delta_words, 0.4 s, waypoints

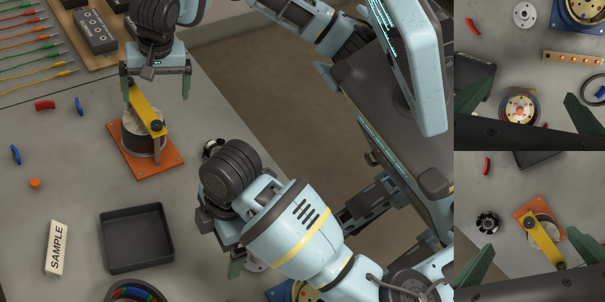R -78 780 798, 0 100 1, -99 0 -15, 110. L 59 812 471, 0 100 0, 41 0 -91, 110. Base. Camera 1029, 7 76 64, 100 -9 0

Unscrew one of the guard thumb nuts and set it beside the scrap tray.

R down 5 tipaway 0 close 40 L right 0
